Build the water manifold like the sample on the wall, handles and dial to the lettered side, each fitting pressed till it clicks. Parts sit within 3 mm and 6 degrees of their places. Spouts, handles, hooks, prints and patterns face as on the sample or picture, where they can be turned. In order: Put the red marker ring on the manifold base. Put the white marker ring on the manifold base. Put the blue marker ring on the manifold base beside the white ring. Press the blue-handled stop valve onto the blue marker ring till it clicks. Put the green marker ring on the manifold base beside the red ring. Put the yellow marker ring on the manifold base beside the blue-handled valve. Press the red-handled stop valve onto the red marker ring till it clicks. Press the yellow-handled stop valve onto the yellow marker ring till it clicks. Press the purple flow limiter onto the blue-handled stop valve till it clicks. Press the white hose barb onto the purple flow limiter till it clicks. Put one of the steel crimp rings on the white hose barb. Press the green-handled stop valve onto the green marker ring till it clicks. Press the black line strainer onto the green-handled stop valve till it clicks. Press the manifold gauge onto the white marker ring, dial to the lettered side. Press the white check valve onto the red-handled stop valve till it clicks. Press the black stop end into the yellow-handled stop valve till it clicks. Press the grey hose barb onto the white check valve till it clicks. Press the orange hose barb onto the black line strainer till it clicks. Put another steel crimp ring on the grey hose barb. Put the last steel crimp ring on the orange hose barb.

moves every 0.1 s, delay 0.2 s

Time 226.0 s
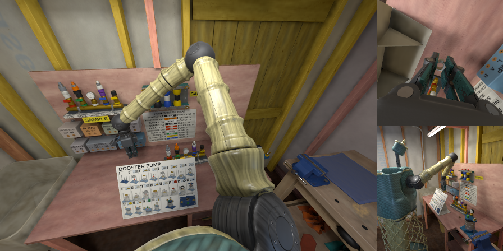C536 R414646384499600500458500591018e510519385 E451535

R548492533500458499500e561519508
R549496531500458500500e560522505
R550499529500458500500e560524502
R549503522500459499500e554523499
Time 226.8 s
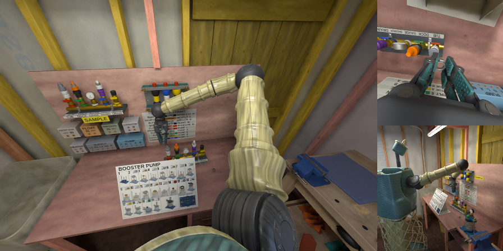C536 R455644408499600500400499494018e564538391 E451535

R501501498
hold
hold
R501503499
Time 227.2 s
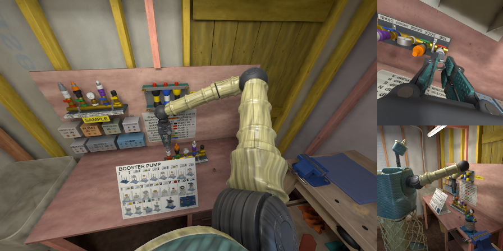C536 R461647408500600501403500474018e570542390 E451535

R501506499
R501507500
R500507500
R500507499
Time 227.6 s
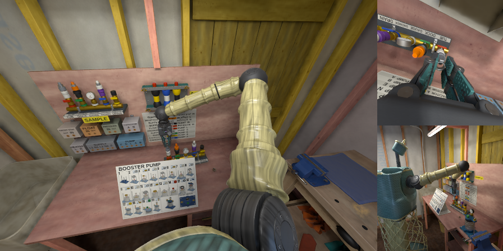C536 R461648408500600500403500474018e569542390 E451535

R500507499
R499508498
R499509498
R499509499
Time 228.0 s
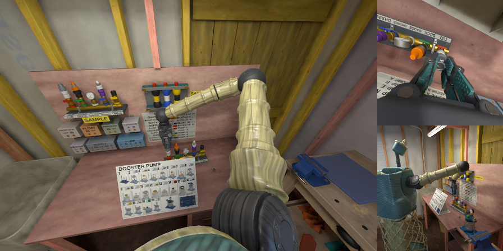C536 R461652408500600500403500474018e568543391 E451535

R500509499
R500507499
R500504499
hold
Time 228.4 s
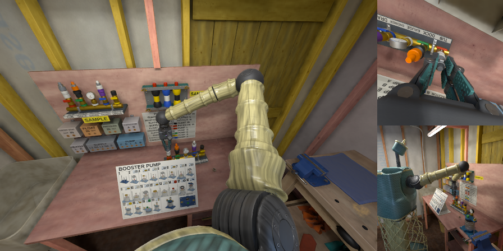C536 R461657407500600500403500475018e566543392 E451535

hold
R499500500500500500538
hold
hold
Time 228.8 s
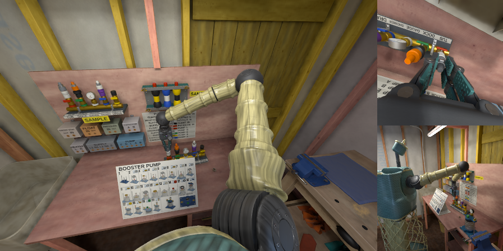C536 R461657407500600500403500475018e566544392 E451535

R500500499
hold
hold
R499495499
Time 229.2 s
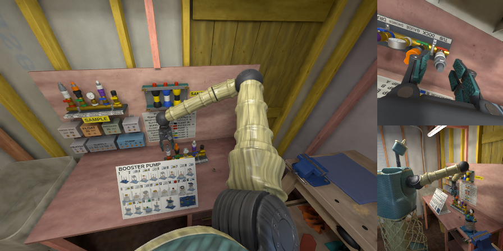C536 R461657407500600500403500475056e566544392 E451535

R499489499e506502499
R503478499e513500496
R509467498e521497492
R521469496500503500500
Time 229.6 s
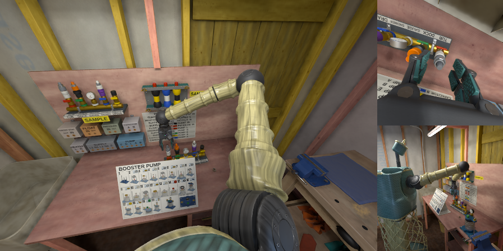C536 R461654407500600500403500475056e567544392 E451535

R537486493500509500500
R547499492499513500500
R541505493499516499500e550540485
R531508494500518499500e536542488
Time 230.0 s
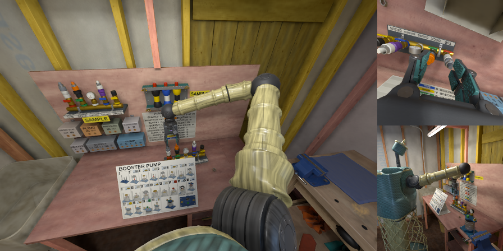C536 R473644406499600501401499483056e583547387 E451535

R526508494500518499500
R525507493500518499500
R525508492500519499500
R525510493500520499500e527568479
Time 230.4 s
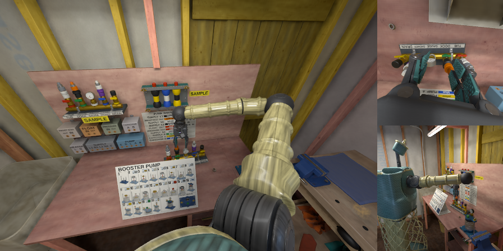C536 R487647403499600500400499509056e602567379 E451535

R527511495500520499500e524560476
R529512496500521499500e521546475
R531513495500522499500
R536516493500527499500
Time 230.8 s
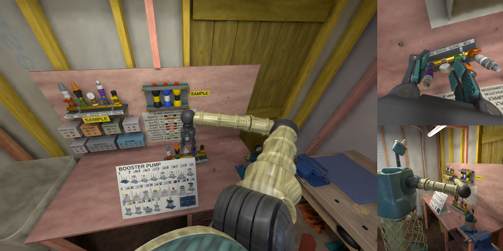C536 R499651401499600500408499539056e615595371 E451535

R541520492500532499500
R545525491500536499500e523552450
R549529491500540498500e521550445
R550534491500543498500e519546441
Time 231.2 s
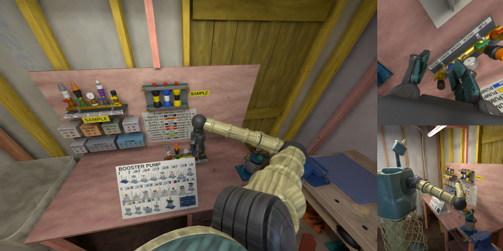C536 R516659398499600500433499574056e625617355 E451535

R549540491500544499500e515542439
R543543492501544499500e516524447
R533543494501543498500e522493466
R522537496500536498500e516488481
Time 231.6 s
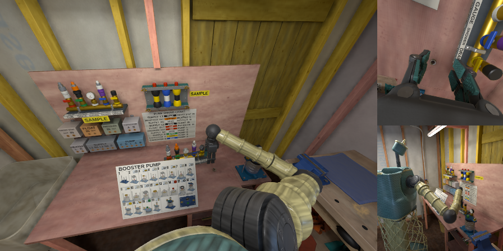C536 R537675395499600499491501600056e633639329 E451535

R511526498500525499500
R504515499500515500500
R501506499
hold
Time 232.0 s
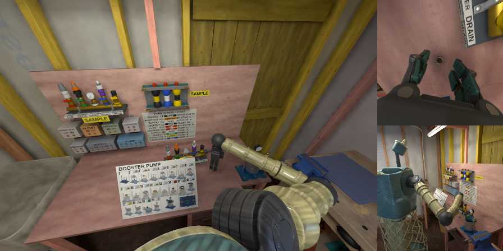C536 R545690394500600500538500592056e638638318 E451535

hold
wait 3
R499499499
hold
hold
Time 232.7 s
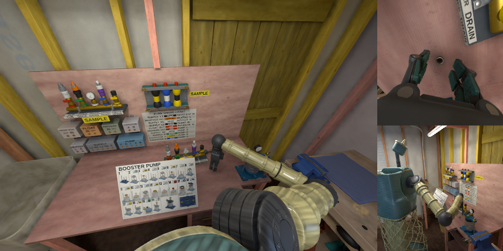C536 R545690394500600500540500591056e638639317 E451535

hold
R502504499
R504509499500499500500e501503494
R503516499e500504494
R501520499e499504496
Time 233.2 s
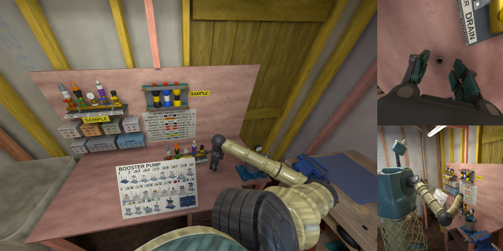C536 R545691393500600500540500591056e638639317 E451535

R500518499e499504498
R500512499e500503498
hold
hold
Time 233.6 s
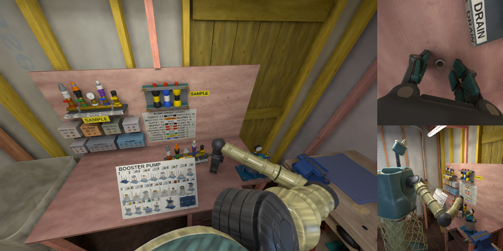C536 R546698393500600499539500592056e638641315 E451535

R500500500
hold
hold
hold
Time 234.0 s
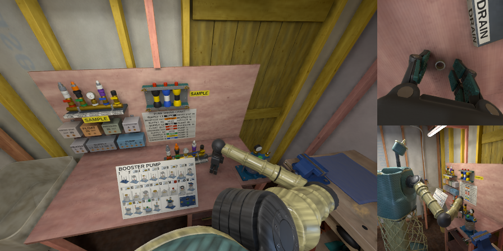C536 R546700393500600500540500592056e638641315 E451535

R499499499500500500460
R499499499500500500460
R500500500500500500460
R500500500500500500465
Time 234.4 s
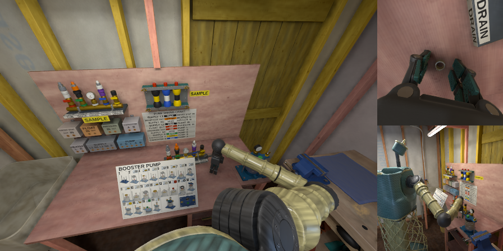C536 R546700393500600500540500592046e638641315 E451535

hold
hold
R499496499
R499489499
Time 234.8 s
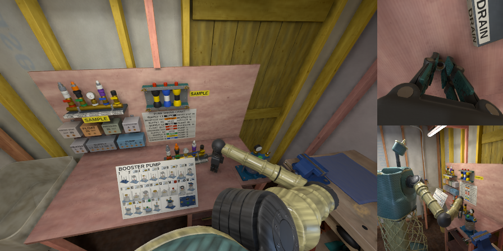C536 R546700393500600500540500592018e638641315 E451535

R497478501e500497504
R492465502e497496511
R482457505500503499500e493494524
R468454509500508499500e486493539
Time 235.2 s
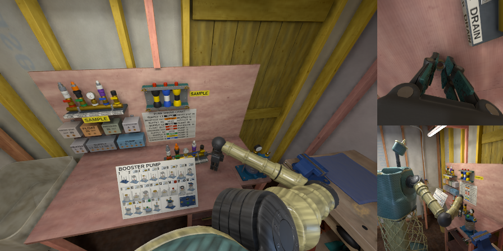C536 R545693393500600500540500592018e638640316 E451535

R458456512500514500500e479491549
R453458513500519500500e475488554
R452460513500522500500e472483555
R451462513500523500500e471476555
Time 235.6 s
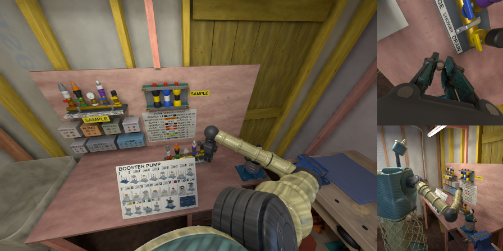C536 R531673397500600500554500584018e633637331 E451535

R452466512500522501500e472469552
R457472511500519501500e476465545
R461476510500517501500e478460540
R470483508500513501500
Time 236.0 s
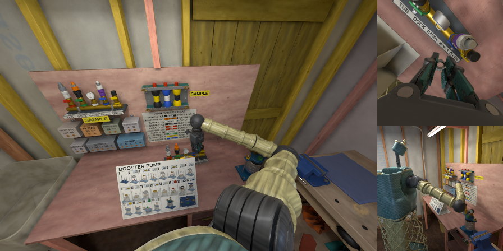C536 R510658403501600500579499562018e620625356 E451535

R482490505500507502500
R489495502500504502500
R491496501500504501500
R490495503500504500500e496468511
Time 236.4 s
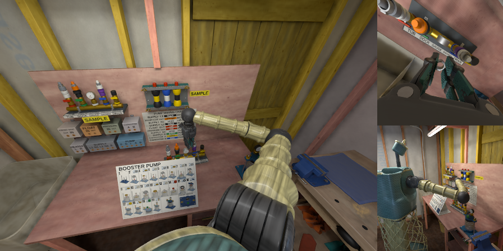C536 R499651406500600500588500548018e613609370 E451535

R488495502500504500500e496448513
R489494502500504500500e495435511
R491494501500504501500e492430509
R490494502500504501500e486430508
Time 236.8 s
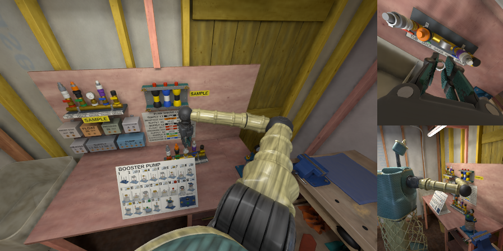C536 R494650407501600500591500542018e610594374 E451535

R489495502500504500500e480441508
R488495502500504500500e482459506
R486495504500506501500e481468506
R480495506500510501500e473466509
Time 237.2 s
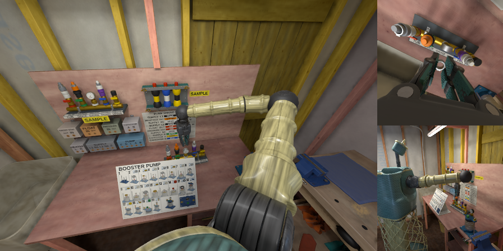C536 R490647408501600500593499537018e604563379 E451535

R475495506500512500500e466466511
R473496505500512500500e468473510
R480502503500510501500
R489507501500508501500
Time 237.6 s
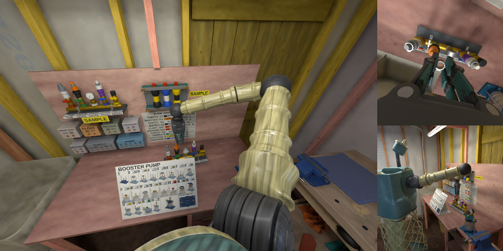C536 R481645410500600500598500522018e591547382 E451535

R497506500
R500502501
hold
hold
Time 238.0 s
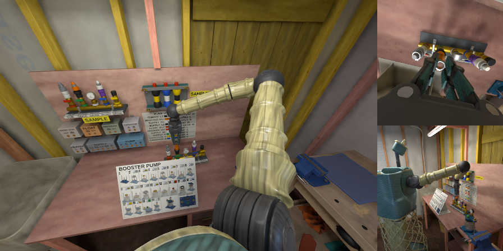C536 R477647412500600499599500513018e584543385 E451535

hold
hold
R500499499
R500499499
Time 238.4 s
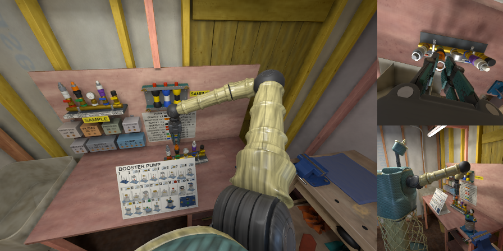C536 R477647412500600499599500513018e584543385 E451535

hold
hold
R498502499500495500500
R498505500500491500500
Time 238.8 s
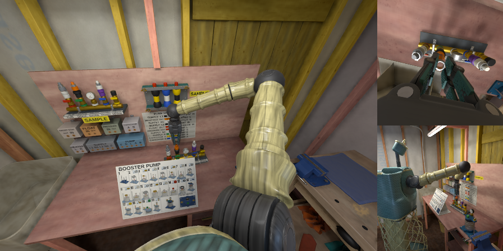C536 R477647412500600499599501513018e584543385 E451535

R498506500500493500500
R499505500
R500505499
R500506499
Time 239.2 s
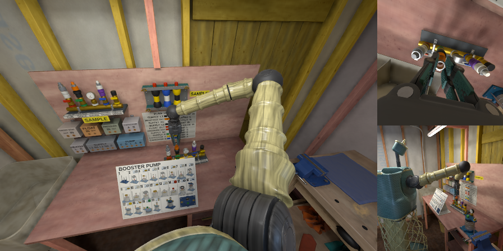C536 R476649412500600499598500521018e583543385 E451535

R499508499
R499509499e498504502
R500510499
R500509499
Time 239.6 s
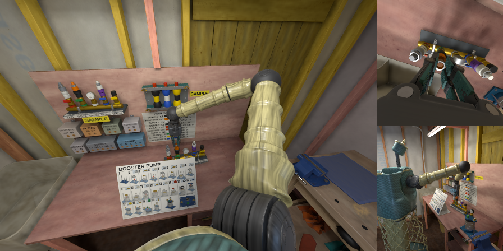C536 R476653412500600499598500522018e582543386 E451535

R500507499
R499504499
R499501499
R500501499
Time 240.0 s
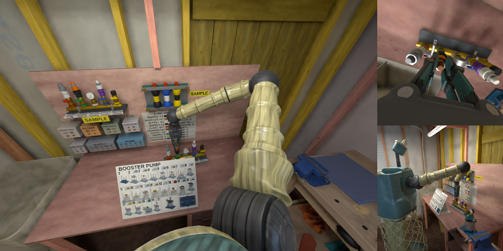C536 R476656412500600499598500522018e580544387 E451535

hold
hold
R500501499500500500538
hold
hold
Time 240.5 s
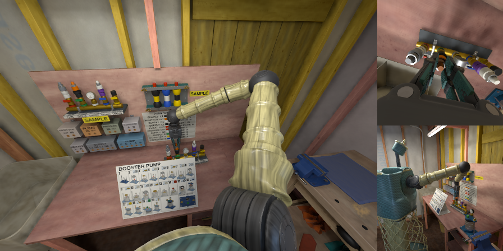C536 R476656412500600499598500522019e580544387 E451535

hold
hold
hold
R499496500
R499490500
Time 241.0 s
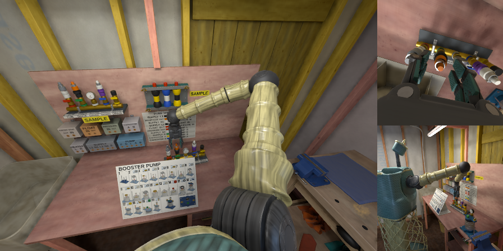C536 R476657412500600499598500522056e580544387 E451535

R499478501e507497496
R499465504e510495494
R497458509e507491494
R496458514e502488495
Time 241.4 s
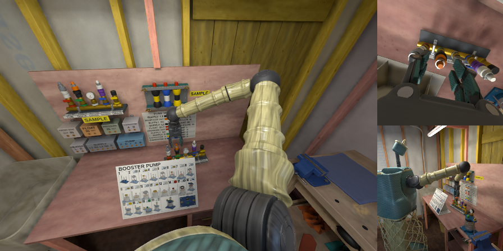C536 R476652412500600499598501522056e582543386 E451535

R495466514e498489497
R496478510e497492498
R498489506e497495499
R499496502e499498500
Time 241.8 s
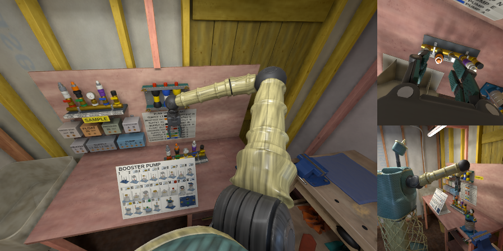C536 R475635417499600499598501522056e584539384 E451535

hold
R500500499
hold
hold
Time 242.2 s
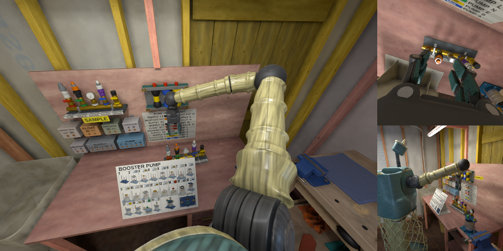C536 R474632419500600499598501522056e583538384 E451535

hold
R500500500
hold
hold
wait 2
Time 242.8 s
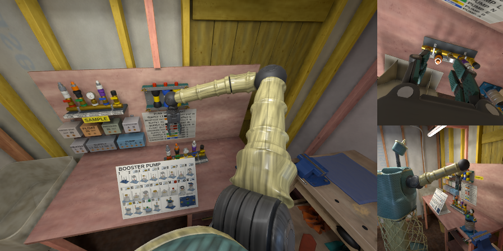C536 R474632419500600499598501522056e583538384 E451535

hold
hold
hold
hold
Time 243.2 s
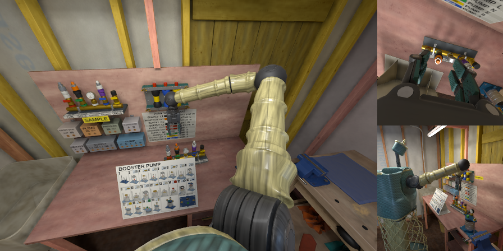C536 R474632419500600499598501522056e583538384 E451535

hold
hold
hold
hold
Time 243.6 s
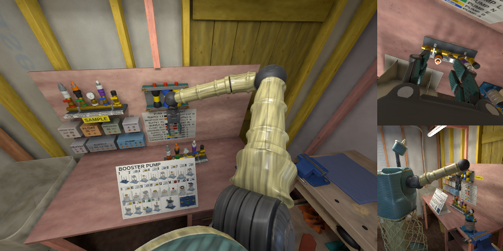C536 R474632419500600499598501522056e583538384 E451535

done
